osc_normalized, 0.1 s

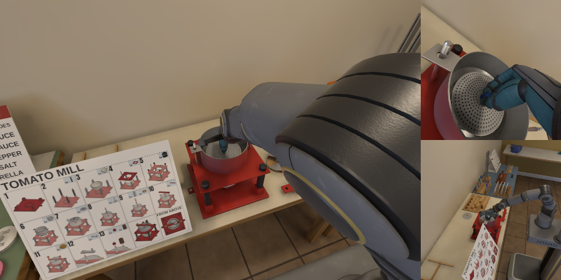R 527 98 959, 3 5 -100, 97 -25 2, 6, tips 12 30 105, 18 50 107, 3 47 105. Base. Camera 107 242 1409, 71 -17 -68, -29 -95 -6

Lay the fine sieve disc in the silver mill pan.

[0.002, 0.002, -0.037, 0.000, 0.000, 0.000, 1.00, 0.000, 0.000, 0.000, 0.000, 0.000, 0.000, 0.000, 0.000, 0.000, 0.000, 0.000, 0.000]
